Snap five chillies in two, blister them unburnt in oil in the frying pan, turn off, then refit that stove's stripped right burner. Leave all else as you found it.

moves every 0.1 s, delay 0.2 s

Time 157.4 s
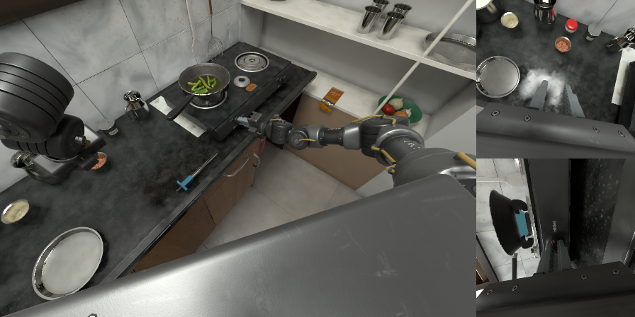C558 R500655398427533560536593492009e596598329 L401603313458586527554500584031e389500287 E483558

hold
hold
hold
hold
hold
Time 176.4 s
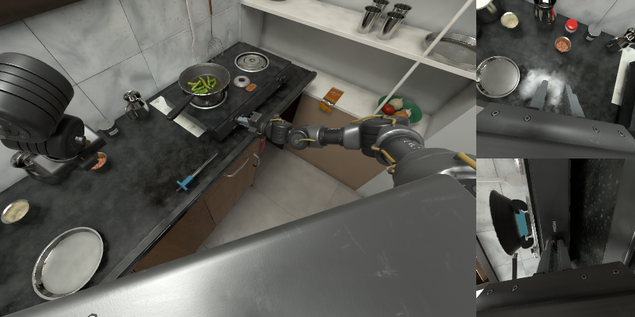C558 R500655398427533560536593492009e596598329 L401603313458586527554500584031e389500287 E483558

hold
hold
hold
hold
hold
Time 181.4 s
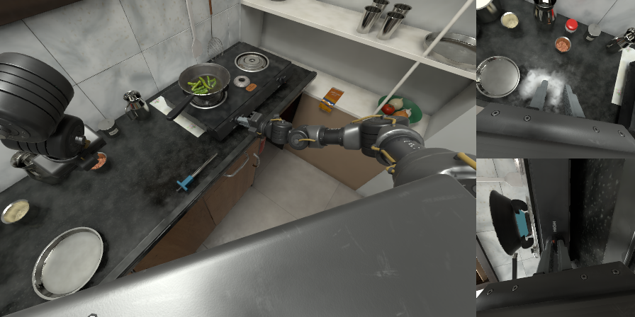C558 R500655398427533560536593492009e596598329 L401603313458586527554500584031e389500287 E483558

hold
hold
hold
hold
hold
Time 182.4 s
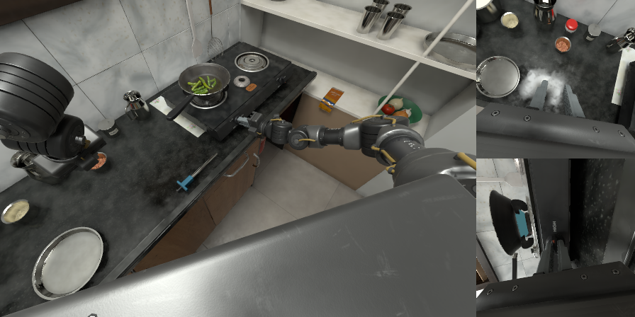C558 R500655398427533560536593492009e596598329 L401603313458586527554500584031e389500287 E483558

hold
hold
hold
hold
hold
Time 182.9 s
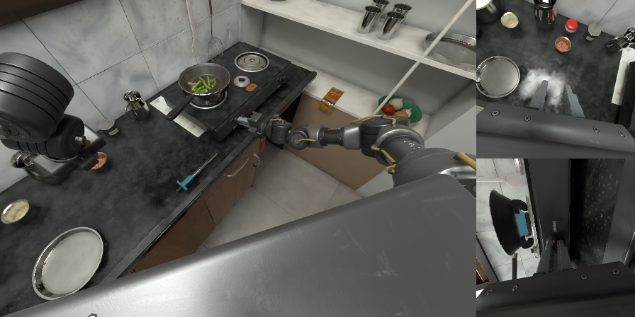C558 R500655398427533560536593492009e596598329 L401603313458586527554500584031e389500287 E483558

hold
hold
hold
hold
hold
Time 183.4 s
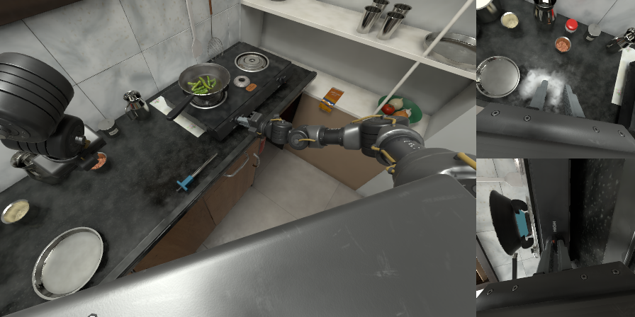C558 R500655398427533560536593492009e596598329 L401603313458586527554500584031e389500287 E483558

hold
hold
hold
hold
hold
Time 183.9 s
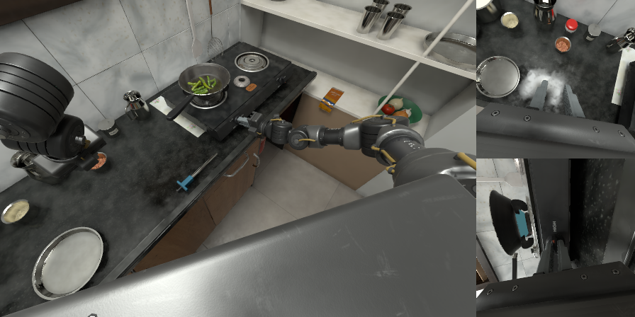C558 R500655398427533560536593492009e596598329 L401603313458586527554500584031e389500287 E483558

hold
hold
hold
hold
hold
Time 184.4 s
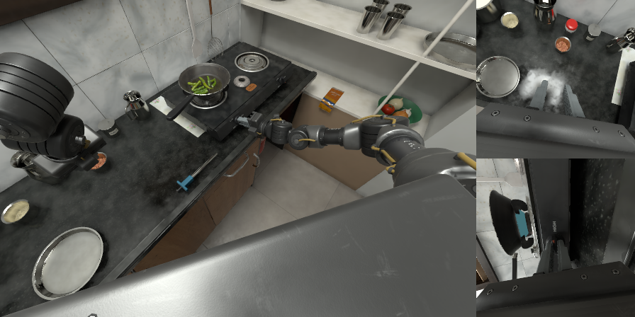C558 R500655398427533560536593492009e596598329 L401603313458586527554500584031e389500287 E483558

hold
hold
hold
hold
hold
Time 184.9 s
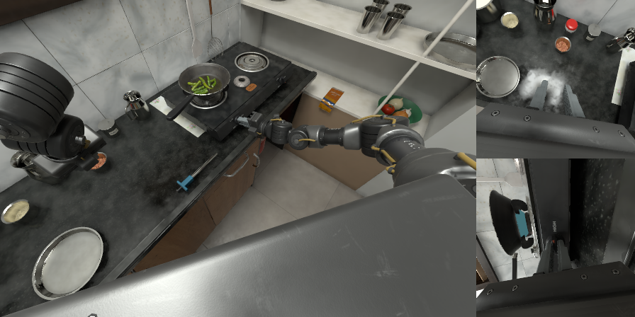C558 R500655398427533560536593492009e596598329 L401603313458586527554500584031e389500287 E483558

hold
hold
hold
hold
hold
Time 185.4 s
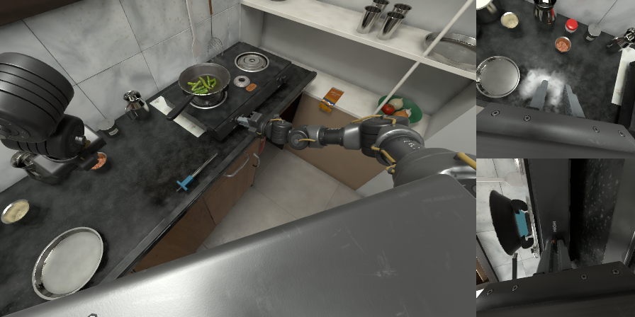C558 R500655398427533560536593492009e596598329 L401603313458586527554500584031e389500287 E483558

hold
hold
hold
hold
hold
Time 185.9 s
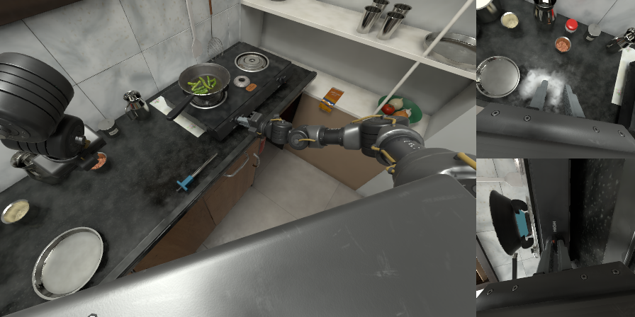C558 R500655398427533560536593492009e596598329 L401603313458586527554500584031e389500287 E483558

hold
hold
hold
hold
hold
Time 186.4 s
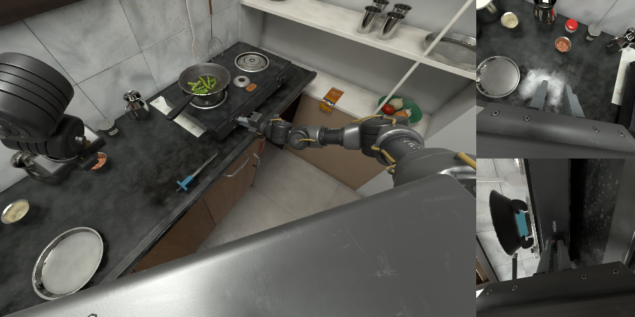C558 R500655398427533560536593492009e596598329 L401603313458586527554500584031e389500287 E483558

hold
hold
hold
hold
hold
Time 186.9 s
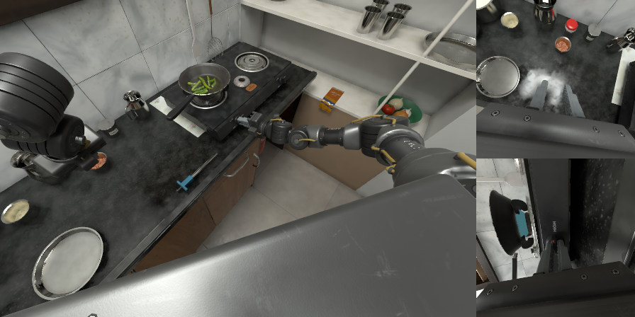C558 R500655398427533560536593492009e596598329 L401603313458586527554500584031e389500287 E483558

hold
hold
hold
hold
hold
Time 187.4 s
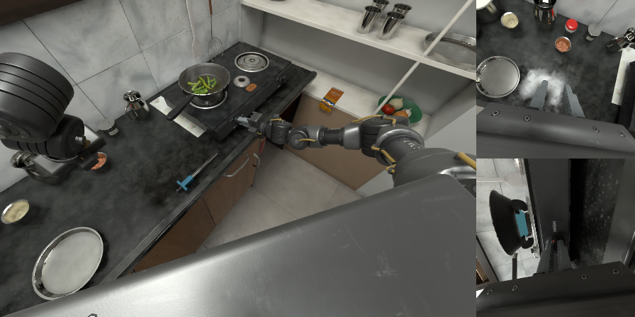C558 R500655398427533560536593492009e596598329 L401603313458586527554500584031e389500287 E483558

hold
hold
hold
hold
hold
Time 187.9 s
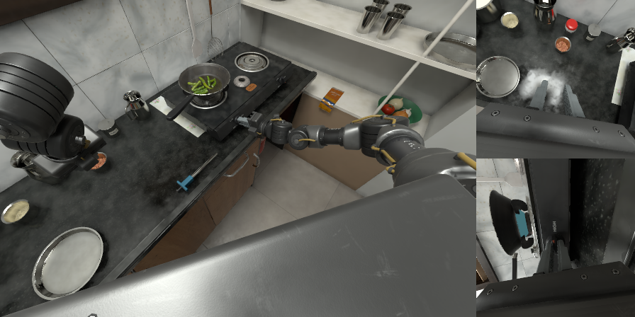C558 R500655398427533560536593492009e596598329 L401603313458586527554500584031e389500287 E483558

hold
hold
hold
hold
hold
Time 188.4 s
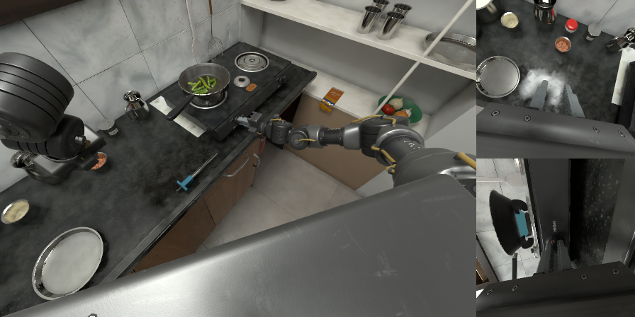C558 R500655398427533560536593492009e596598329 L401603313458586527554500584031e389500287 E483558

hold
hold
hold
hold
hold
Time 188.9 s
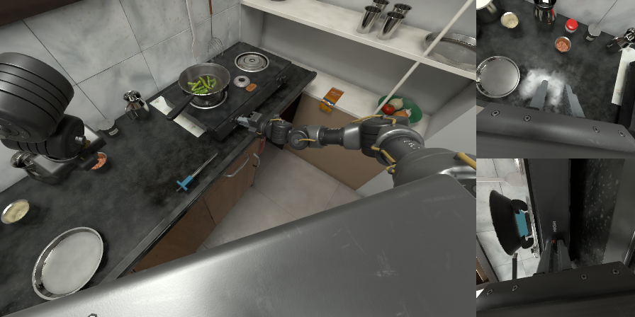C558 R500655398427533560536593492009e596598329 L401603313458586527554500584031e389500287 E483558

hold
hold
hold
hold
hold
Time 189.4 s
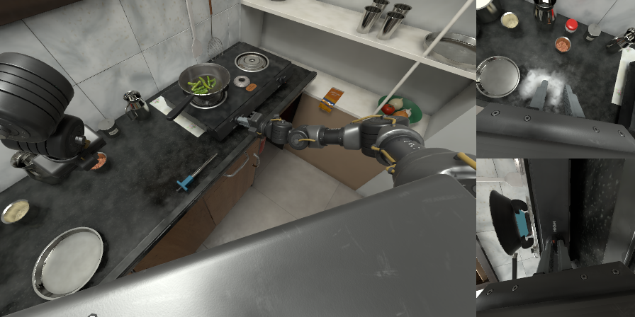C558 R500655398427533560536593492009e596598329 L401603313458586527554500584031e389500287 E483558

hold
hold
hold
hold
hold
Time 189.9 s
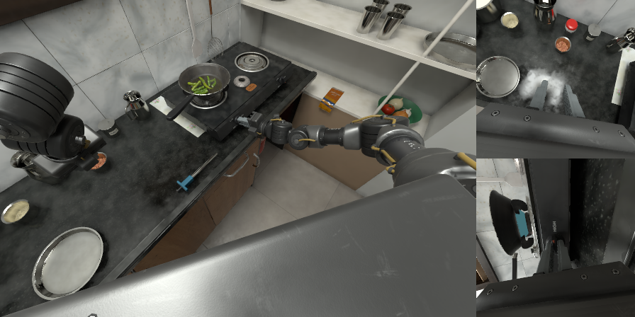C558 R500655398427533560536593492009e596598329 L401603313458586527554500584031e389500287 E483558

hold
hold
hold
hold
hold
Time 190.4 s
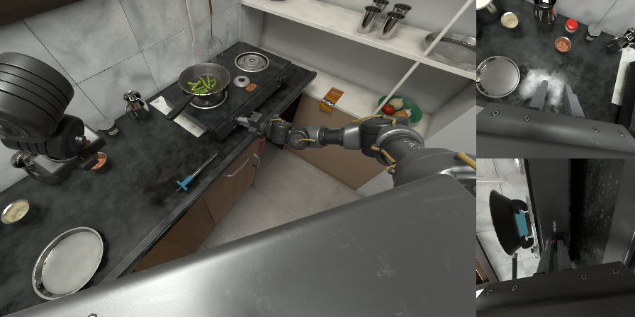C558 R500655398427533560536593492009e596598329 L401603313458586527554500584031e389500287 E483558

hold
hold
hold
hold
hold
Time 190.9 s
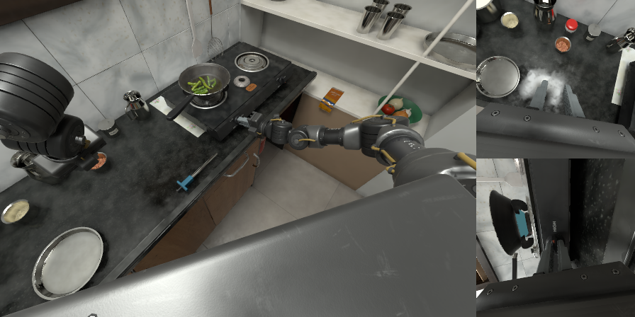C558 R500655398427533560536593492009e596598329 L401603313458586527554500584031e389500287 E483558

hold
hold
hold
hold
hold
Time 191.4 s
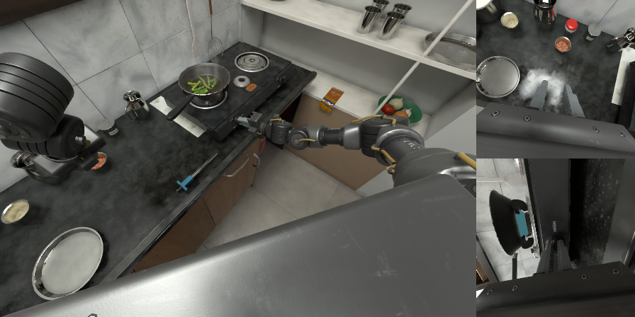C558 R500655398427533560536593492009e596598329 L401603313458586527554500584031e389500287 E483558

hold
hold
hold
hold
hold
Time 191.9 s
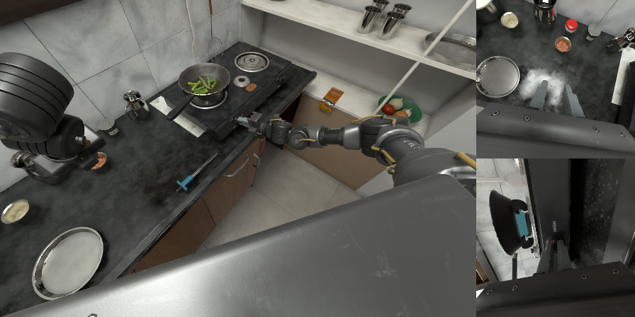C558 R500655398427533560536593492009e596598329 L401603313458586527554500584031e389500287 E483558

hold
hold
hold
hold
hold
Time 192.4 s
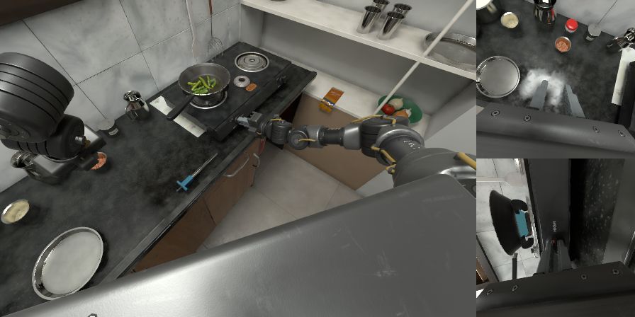C558 R500655398427533560536593492009e596598329 L401603313458586527554500584031e389500287 E483558

hold
hold
hold
hold
hold
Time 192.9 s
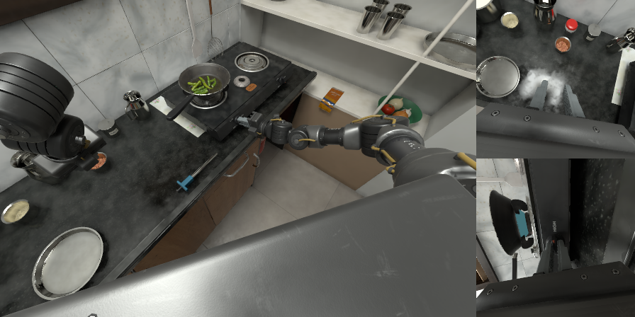C558 R500655398427533560536593492009e596598329 L401603313458586527554500584031e389500287 E483558

hold
hold
hold
hold
hold
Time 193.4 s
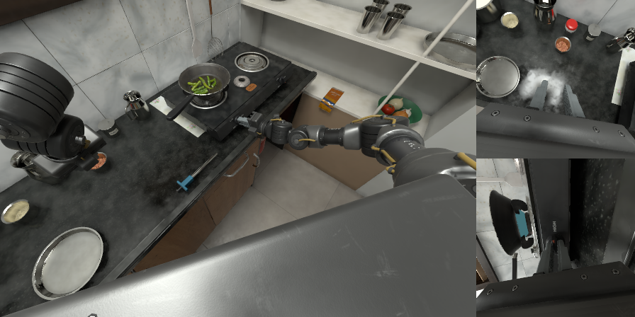C558 R500655398427533560536593492009e596598329 L401603313458586527554500584031e389500287 E483558

hold
hold
hold
hold
hold
